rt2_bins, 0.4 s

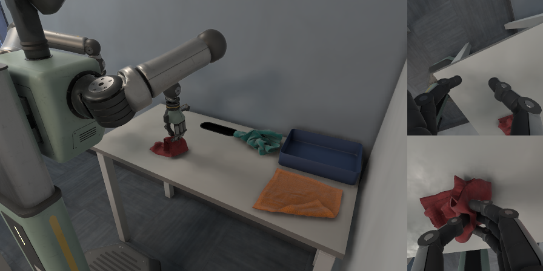R 480 -112 84, 1 0 -100, -10 -99 0, 6, tips 0 -17 144, 23 -1 145, 0 6 147, -23 -1 144. L 457 304 134, 0 0 -100, 86 -51 0, 42, tips 0 31 145, 23 -103 129, 0 -29 147, -23 -103 129. Base. Camera -343 -773 726, 73 45 -52, 52 -85 -1

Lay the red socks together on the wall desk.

0 131 78 122 128 128 71 255 128 128 128 128 128 128 128 128 128 128 128 128 128 128 128 128 128 128 170 128 128 128 128 128 128 128 128 128 128 128 128 128 128 128
